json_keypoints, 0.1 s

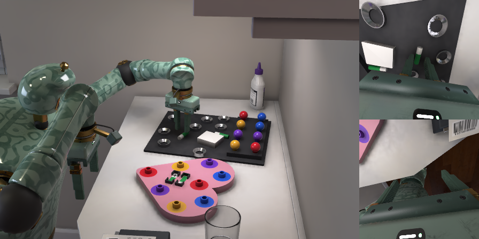R 369 -184 160, 0 0 -100, 0 -100 0, 110. L 543 337 48, 0 1 -100, -90 45 1, 27. Base. Camera 713 -1133 808, -11 89 -44, 99 12 -1
{"right": {"points": [369.3, -184.0, 279.6, 369.1, -119.1, 159.6, 369.1, -249.1, 159.6]}, "left": {"points": [543.7, 335.4, 167.7, 521.9, 347.5, 47.9, 564.2, 326.5, 47.5]}, "base": [0.0, 0.0, 0.000]}

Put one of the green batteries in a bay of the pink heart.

{"right": {"points": [369.3, -183.9, 279.5, 369.2, -118.9, 159.5, 369.2, -248.9, 159.6]}, "left": {"points": [546.4, 335.5, 153.0, 524.8, 347.5, 33.3, 567.1, 326.5, 32.8]}}
